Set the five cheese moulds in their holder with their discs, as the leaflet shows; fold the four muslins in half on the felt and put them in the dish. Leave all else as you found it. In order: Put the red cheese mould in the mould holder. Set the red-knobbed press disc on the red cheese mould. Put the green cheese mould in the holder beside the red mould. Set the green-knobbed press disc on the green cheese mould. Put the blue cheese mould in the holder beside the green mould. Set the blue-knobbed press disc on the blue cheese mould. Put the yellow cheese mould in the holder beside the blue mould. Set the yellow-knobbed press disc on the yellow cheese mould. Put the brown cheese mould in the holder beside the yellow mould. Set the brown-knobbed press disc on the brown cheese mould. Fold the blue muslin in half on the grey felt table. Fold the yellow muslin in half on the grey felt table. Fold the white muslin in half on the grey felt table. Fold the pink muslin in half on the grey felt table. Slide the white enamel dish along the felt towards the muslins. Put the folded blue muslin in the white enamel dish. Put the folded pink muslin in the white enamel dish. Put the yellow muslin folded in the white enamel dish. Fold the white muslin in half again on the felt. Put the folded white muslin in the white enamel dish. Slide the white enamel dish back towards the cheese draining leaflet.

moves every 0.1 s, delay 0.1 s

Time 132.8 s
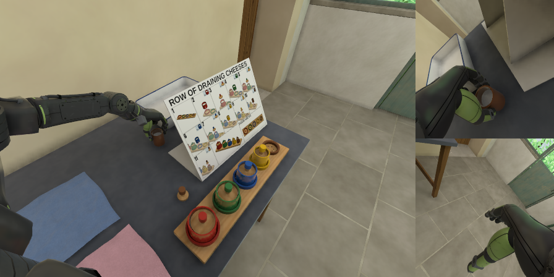C544 R645594219499600500531500595096t515488623i521606624m504606625r487607622l472604602e593592164 L448629390500600500435500424043t515484624i524426625m507427625r490460561l479460555e397552313 E518545

L499476500t500497500r500499501l500500501e496488496
L498469498500498500500t500498500r500500502l500501502e493487493
L495469492500496500500r500500503l501501502e489487489
L485474477500492500500l501501502
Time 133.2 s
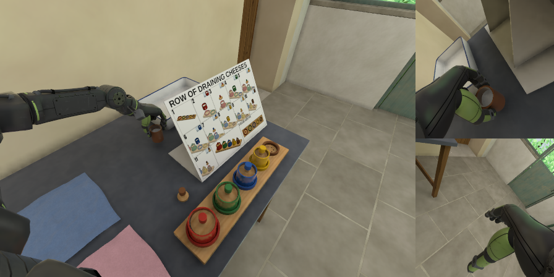C544 R646594219499600500531500595096t515488623i521606624m504606625r487607622l472604602e593592164 L448622389500600500436500423044t515485625i524426625m507426626r490459561l478460555e395549311 E518545

L475480463500489500500m500501500r500500502
L473487458500488500500r500500502l500500502
L478490460499487500500t501498500
L487493467499486500500
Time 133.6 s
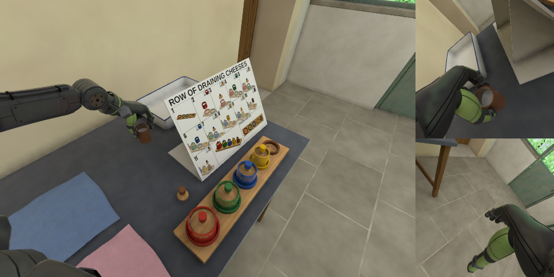C544 R645594219499600500531500595096t515488623i521606624m504606625r487607622l472604602e593592164 L439612376500600501447501415044t515485625i524426625m507426626r490459563l479461557e383546297 E518545

L495494474499485500500
L502495477499484500500
L506496478499484500500
L509496479500484500500
